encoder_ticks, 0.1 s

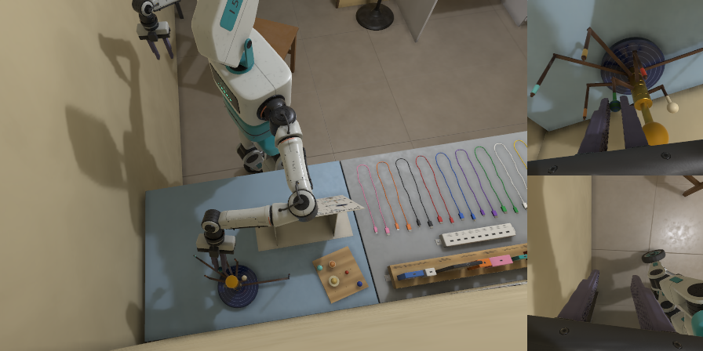R joints 85 110 -65 128 -76 104 -41, 240 -460 301, 0 0 -100, -87 49 0, 52. L joints 90 72 -102 103 -120 78 89, 495 490 168, 26 37 -89, -80 60 1, 18. Torso joints 399. Base. Camera 393 752 1395, -18 -37 -91, -85 53 -5
3015,3302,1304,3499,1182,3237,1579,52,3073,2865,888,3215,681,2932,3065,18,399,0,0,2048

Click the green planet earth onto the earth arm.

3015,3301,1305,3500,1182,3238,1582,52,3065,2848,881,3217,658,2944,3085,0,399,0,0,2048
